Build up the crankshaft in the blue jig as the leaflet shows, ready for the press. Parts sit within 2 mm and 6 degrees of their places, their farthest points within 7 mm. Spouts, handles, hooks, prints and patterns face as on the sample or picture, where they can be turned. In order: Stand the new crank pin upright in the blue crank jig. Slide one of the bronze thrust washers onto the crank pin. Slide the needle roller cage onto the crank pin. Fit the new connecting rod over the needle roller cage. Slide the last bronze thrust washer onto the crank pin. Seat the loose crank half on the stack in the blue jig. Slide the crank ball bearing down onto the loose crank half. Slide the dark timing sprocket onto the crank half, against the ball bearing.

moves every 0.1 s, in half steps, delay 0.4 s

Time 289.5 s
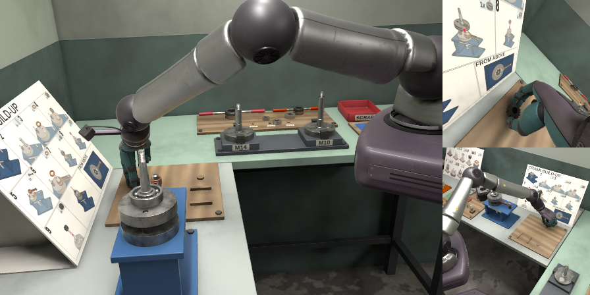C524 R440618478500600500468500595029t515525624i524568625m506569625r490540566l479539559e516522411

R512436471500490500500r500500497l500500498
R519422443500478500500
R527414419500466500500r500501497l500501498
R532410404500458500500
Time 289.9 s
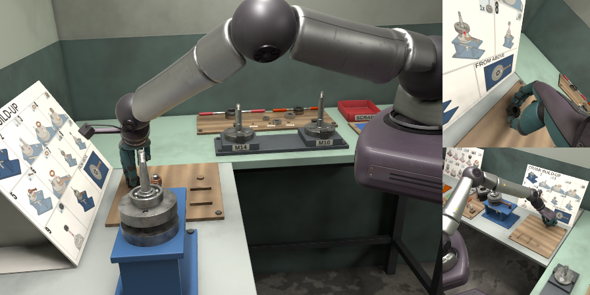C524 R440617478500600500468500595027t515527624i524568625m506569625r490540561l479540555e516521411

R536410396502454500500
R536412394502454500500r500501499l500501499
R536414392500454500500
R536416392500454500500
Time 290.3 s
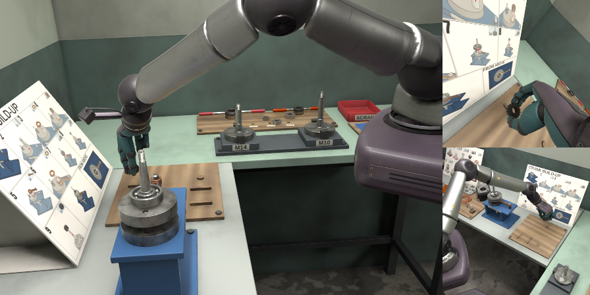C524 R442605470500600500458500591027t515526624i524568625m506569625r490540558l479540553e523509406

R536418390500454500500r499501499l500500499
R537418388500454500500
R539420388500454500500
R539420388500454500500
